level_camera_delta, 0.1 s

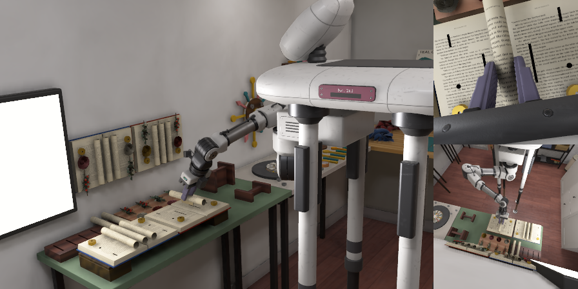R -138 597 1595, -38 86 33, 65 0 76, 22. Base. Camera 723, -1 25 97, 100 5 0

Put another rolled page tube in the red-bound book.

R499514501500500500498 B500500500
